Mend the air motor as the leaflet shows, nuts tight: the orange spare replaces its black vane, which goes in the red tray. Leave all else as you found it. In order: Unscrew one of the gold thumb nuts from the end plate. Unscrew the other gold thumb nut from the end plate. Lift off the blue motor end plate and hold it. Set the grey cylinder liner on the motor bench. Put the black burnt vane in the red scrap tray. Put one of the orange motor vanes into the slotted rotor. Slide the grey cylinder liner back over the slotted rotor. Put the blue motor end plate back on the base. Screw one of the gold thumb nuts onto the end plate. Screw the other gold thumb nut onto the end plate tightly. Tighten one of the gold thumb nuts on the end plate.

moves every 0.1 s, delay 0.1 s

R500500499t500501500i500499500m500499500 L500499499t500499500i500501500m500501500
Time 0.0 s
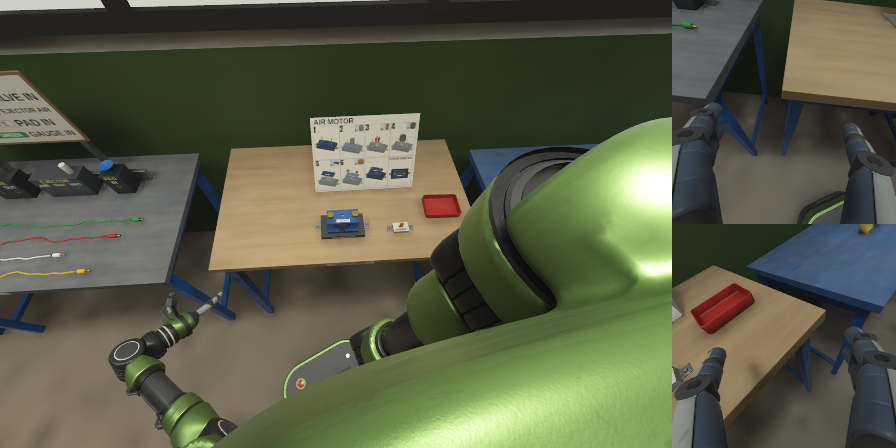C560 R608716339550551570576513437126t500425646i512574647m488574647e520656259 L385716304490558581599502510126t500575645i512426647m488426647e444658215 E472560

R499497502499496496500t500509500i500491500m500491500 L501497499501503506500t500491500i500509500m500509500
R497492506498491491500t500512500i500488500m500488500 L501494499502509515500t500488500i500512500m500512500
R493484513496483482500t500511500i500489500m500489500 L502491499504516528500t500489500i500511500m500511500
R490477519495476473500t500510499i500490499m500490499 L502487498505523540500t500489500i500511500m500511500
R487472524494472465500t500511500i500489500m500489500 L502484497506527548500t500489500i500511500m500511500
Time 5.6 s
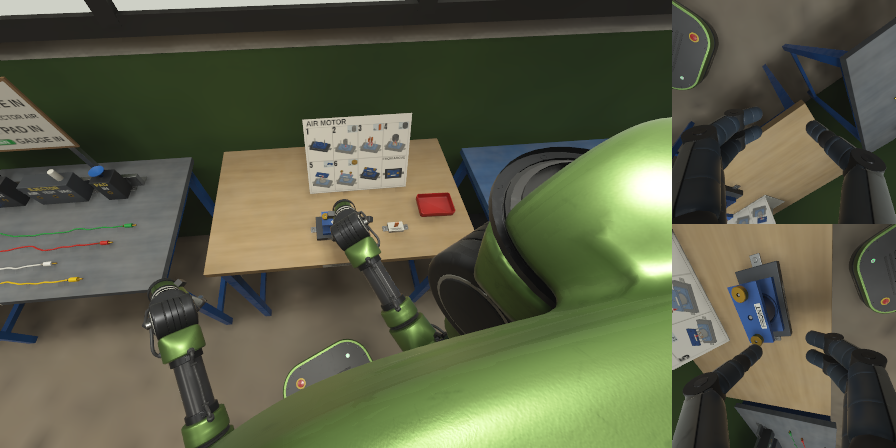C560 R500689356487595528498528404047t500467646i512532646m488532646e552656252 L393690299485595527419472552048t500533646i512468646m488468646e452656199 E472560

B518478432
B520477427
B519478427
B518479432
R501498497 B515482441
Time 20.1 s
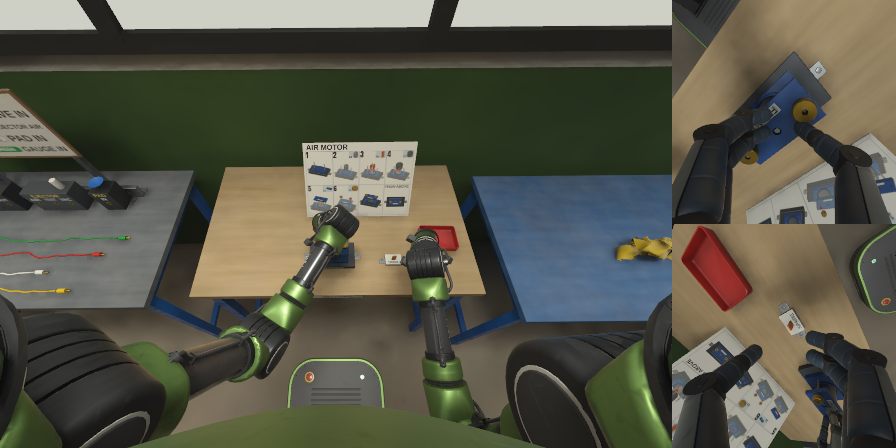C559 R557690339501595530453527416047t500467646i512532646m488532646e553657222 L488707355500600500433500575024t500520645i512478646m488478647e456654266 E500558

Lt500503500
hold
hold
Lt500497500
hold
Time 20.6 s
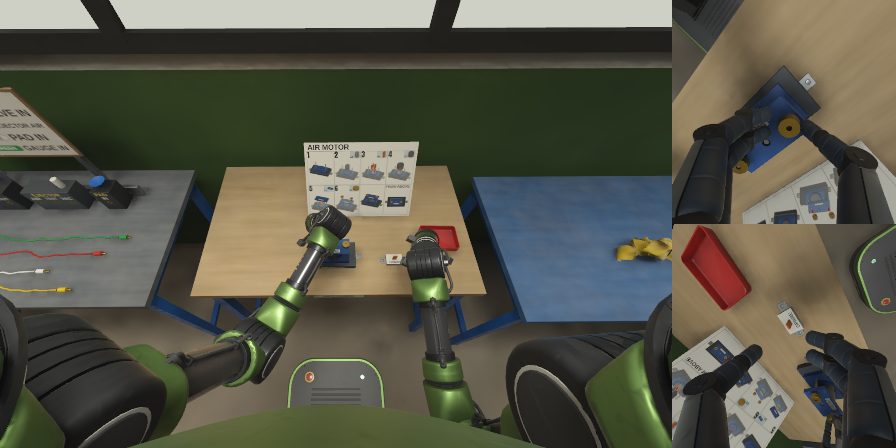C559 R557690339501595530453528416047t500467646i512532646m488532646e554657222 L484707354500600500433500575031t500526646i512478646m488478647e455655265 E500558

L498500494t500496499
L494499484t500495499
L499499474
L513499467t500494499
L527499477t500493498
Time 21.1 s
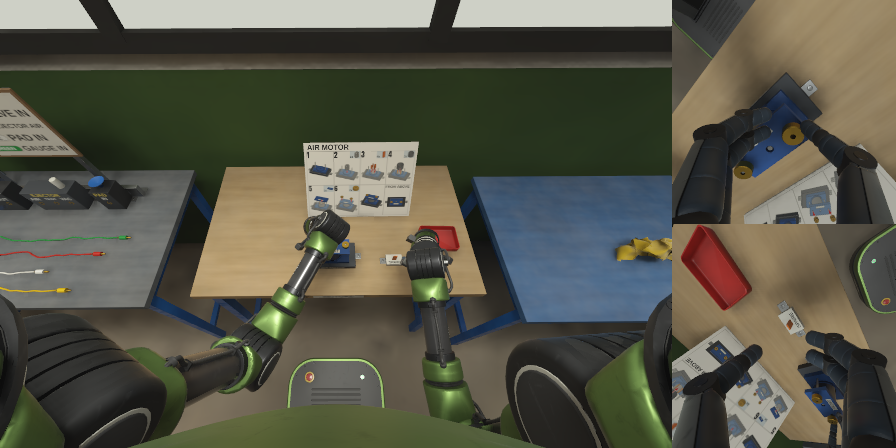C559 R557690339501595530453527416047t500467646i512532646m488532646e554657222 L483707349500600500433500575032t500528646i512478646m488478647e453656261 E500558

L538499500t500491498
L528499522
L504500532t500501500
L482500525
L471499511t500503501
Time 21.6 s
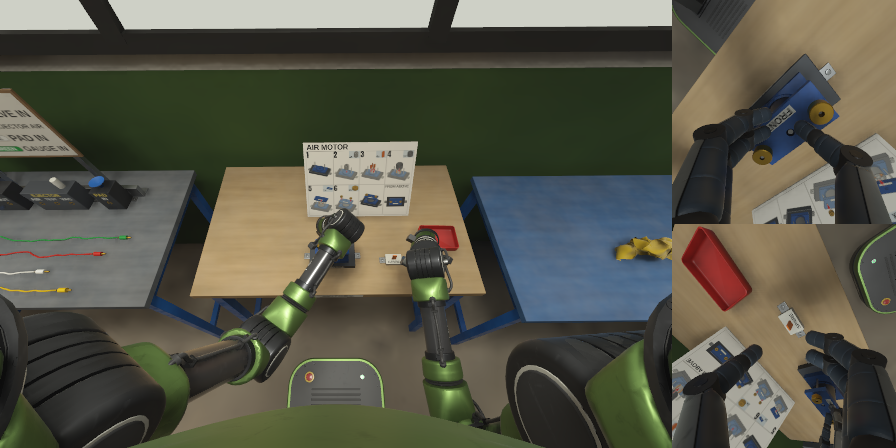C559 R557690339501595530453527416047t500467646i512532646m488532646e553657222 L490707354500600500433500575025t500520645i512478646m488478647e456654267 E500558

L471498494t500503501
L475499480t500504501
L489500469
L509500464t500497499
L527500476t500494499
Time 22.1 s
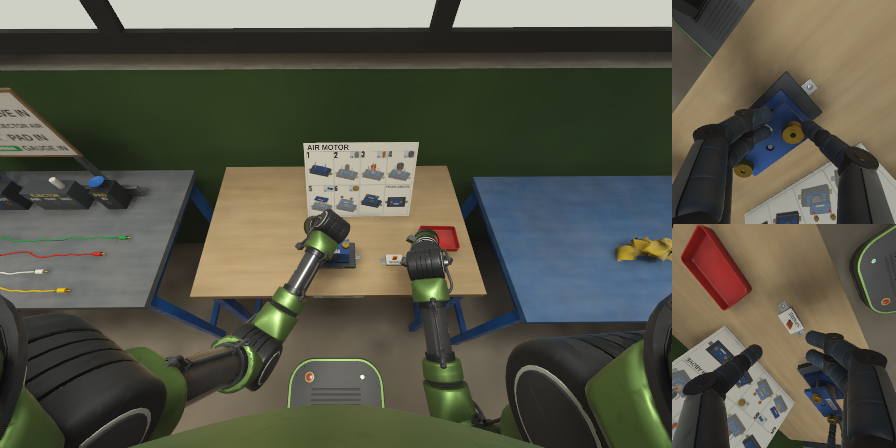C559 R557690339501595530453528416047t500467646i512532646m488532646e554656222 L483707349500600500434500575033t500528646i512478646m488478647e454656262 E500558

L537500500t500493499
L527500522t500495499
L503500532
L482500525t500501500
L471499511
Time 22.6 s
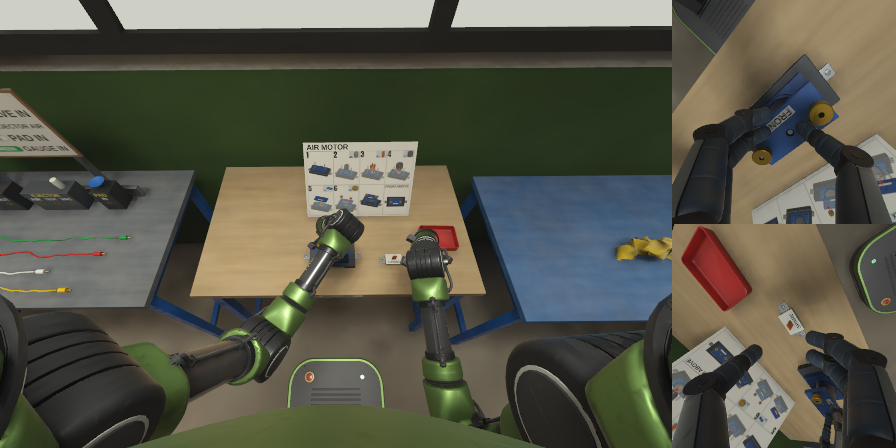C559 R557690339501595530453527416047t500467646i512532646m488532646e553657222 L491707353499600500433500575025t500521645i512478646m488478647e456655265 E500558

L474499499
L483499493t500502501
hold
Lt500498500
hold
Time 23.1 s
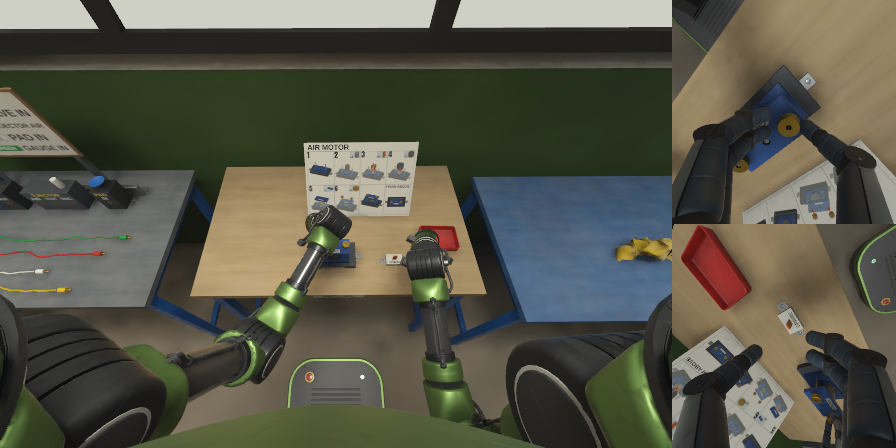C559 R557690339501595531453528416047t500467646i512532646m488532646e554657222 L484707354500600500433500575030t500526646i512478646m488478647e455655265 E500558

hold
L500500499t500496499
hold
Lt500495499
hold
